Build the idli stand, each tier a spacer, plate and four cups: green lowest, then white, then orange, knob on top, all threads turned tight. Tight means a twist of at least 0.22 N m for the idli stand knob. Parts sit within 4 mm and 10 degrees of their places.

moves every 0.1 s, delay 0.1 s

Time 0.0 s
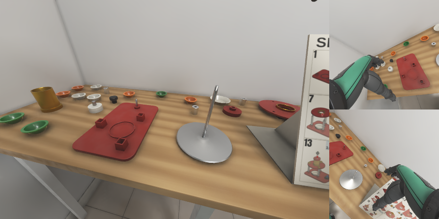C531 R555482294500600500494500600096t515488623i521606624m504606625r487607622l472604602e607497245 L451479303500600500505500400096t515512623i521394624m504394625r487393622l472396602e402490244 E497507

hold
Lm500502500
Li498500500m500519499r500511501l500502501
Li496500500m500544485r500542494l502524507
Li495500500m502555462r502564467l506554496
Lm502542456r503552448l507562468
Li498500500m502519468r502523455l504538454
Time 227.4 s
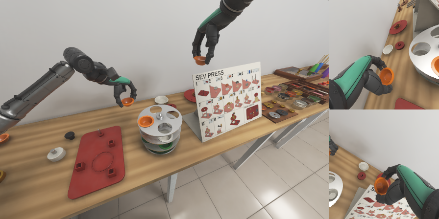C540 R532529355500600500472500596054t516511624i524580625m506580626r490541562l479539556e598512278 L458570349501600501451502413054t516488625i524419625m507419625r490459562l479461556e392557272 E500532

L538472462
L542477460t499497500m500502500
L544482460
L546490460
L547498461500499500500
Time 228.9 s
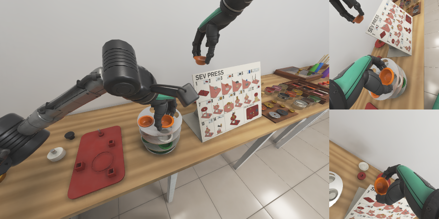C540 R532529355500600500472500596054t516511624i524580625m506580626r490541562l479539556e598512278 L499564313501600502452502412054t516489625i523419625m507420625r490459562l479461556e411555288 E500532

L499516499t499496499
L499511499
L499506500500500501500
L500502500
hold
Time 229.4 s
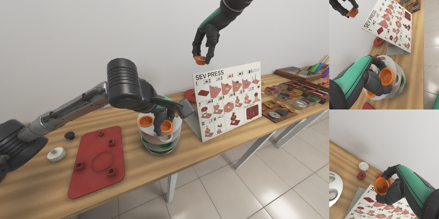C540 R532529355500600500472500596054t516511624i524580625m506580626r490541562l479539556e598512278 L498570313500600502452502412054t515488624i523419625m507420626r490459562l479461556e409558286 E500532

hold
L500500500500499500500t500498500i500501500
L500500500500498500500t500499500m500501500
Lt500501500i500499500m500499500
Lt500501500i500498500m500498500
Lt500502500i500497500m500497500
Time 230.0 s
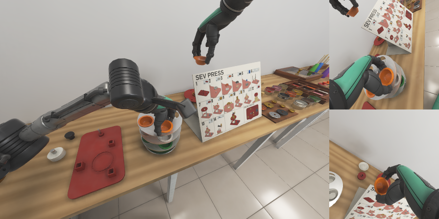C540 R532529355500600500472500596054t516511624i524580625m506580626r490541562l479539556e598512278 L498570313500600502453501412055t515489624i523419625m507420626r490459562l479461556e409558286 E500532

L500497500t500503500i500497500m500497500
L499489500t500504500i500496500m500495500r500500502l500500501
L497479500500501500500l500500502
L488472501500500500500
L476470504500496500500r500500502l500500502
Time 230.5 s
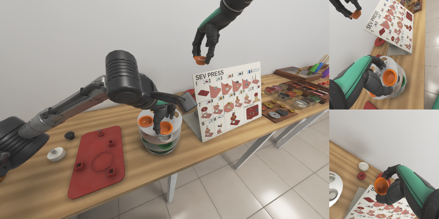C540 R532529355500600500472500596054t516511624i524580625m506580626r490541562l479539556e598512278 L498566313500600502453501412064t515493624i523414625m507414626r490459563l478461557e410557287 E500532

L459476506500493501500r500500502
L444486508500491501500
L436496509500491501500l501500501
L434503509500491501500r500500501e452497455
L434508508500491502500e453494448
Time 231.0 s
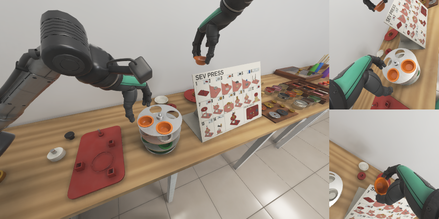C540 R532529355500600500472500596054t516511624i524580625m506580626r490541562l479539556e598512278 L476557317499600502464502407065t515494624i523414625m507413626r490459565l478461559e395553278 E500532

L434511507500491502500
L435513506500491502500
L435514506500491501500
Rt499504500 L435515506500491501500
L435515506501491502500
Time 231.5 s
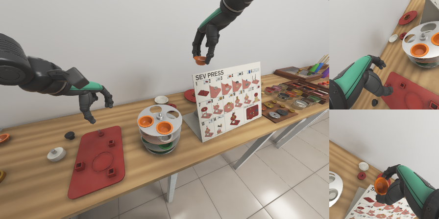C540 R532529355500600500472500596054t516511624i524580625m506580626r490541562l479539556e598512278 L441562320497600502479501402065t515494624i523414625m507413626r490459566l479461560e375546248 E500532

L435516505501491502500
L435517504500491501500e500459455
L435517504500492501500
L435516504501492501500
L435518503500491502500
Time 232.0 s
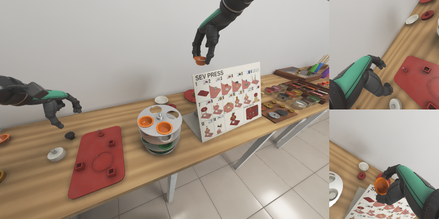C540 R532529355500600500472500596054t515511624i524580625m506580626r490541562l479539556e598512278 L408571323495600501494501400065t515494624i523414625m507413626r490459566l479461560e371526222 E500532

L435518502500491502500
L435518502500492501500
L436517501500492501500
L436518501500492502500
Rt501503500 L436518501500492502500
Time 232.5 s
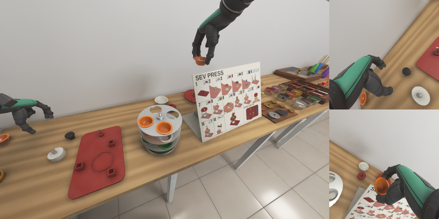C540 R532529355500600500472500596054t515511624i524580625m506580626r490541562l479539556e598512278 L374580324493600500509501400065t515494624i523414625m507413626r490459566l479461560e373521216 E500532

L436518501500492501500
L436517500500491501500
L436518499500491502500
L436517499500492502500
L440516499500492502500
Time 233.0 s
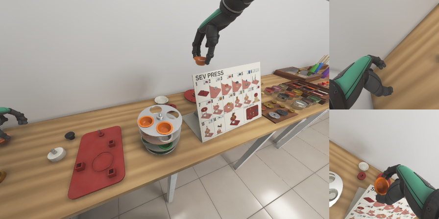C540 R532529355500600500472500596054t515511625i524580625m506580626r490541562l479539556e598512278 L340590324491600499524501403065t515494624i523414625m507413626r490459566l479461560e371527221 E500532

L447514499500493501500
L459511499500494501500
L472508499500495501500
L486504500
hold
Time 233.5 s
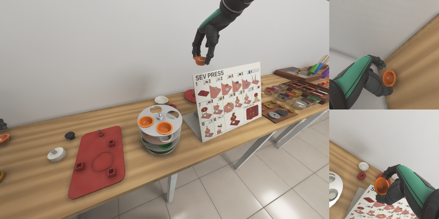C540 R532529355500600500472500596054t515511625i524580625m506580626r490541562l479539556e598512278 L315597323490599497535501406065t515494624i523414625m507413626r490459566l479461560e371537231 E500532

hold
hold
hold
hold
L501500500
hold
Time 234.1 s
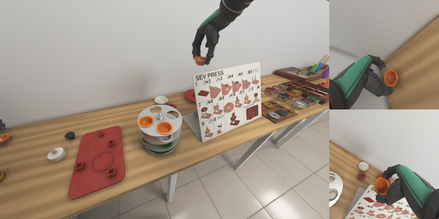C540 R532529355500600500472500596054t515511625i524580625m506580626r490541562l479539556e598512278 L314597323490599497535501406065t515494624i523414625m507413626r490459566l479461560e371538232 E500532

hold
hold
L500508499
L500515499501500500500
L500517499
L500514499
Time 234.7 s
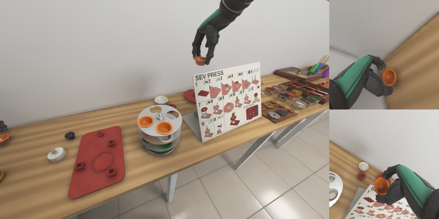C540 R532529355500600500472500596054t515511625i524580625m506580626r490541562l479539556e598512278 L314600323490599498535501406065t515494624i523414625m507413626r490459566l479461560e371538232 E500532

L500508500
hold
L500499500
hold
Lt500496500i500503500m500503500
L500499500500501500500t500494500i500505500m500508500
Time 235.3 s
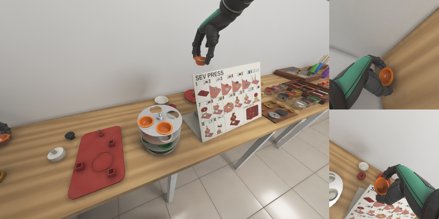C540 R532529355500600500472500596054t515511625i524580625m506580626r490541562l479539556e598512278 L314604323490599498535502406065t515494624i523414625m507413626r490459566l479461560e371539232 E500532

L500499500500502500500t500494500i500505500m500507500
L500499500500502500500t500495500i500505500m500505500
Lt500500501i500505500m500500499
Li500505500
Lt500496500i500501500m500502499r500500499l500500499
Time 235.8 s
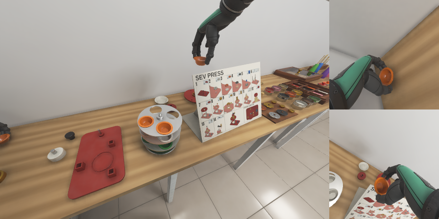C540 R532529355500600500472500596054t515511625i524580625m506580626r490541562l479539556e598512278 L314604323490599498533502406055t515489624i524420625m507419626r490459566l479461560e371540232 E500532

Li500499500r500500497l500500498
L500498500l500500497
L500491500500499500500r500500497
L502481500i500501500
L509474500l500499499
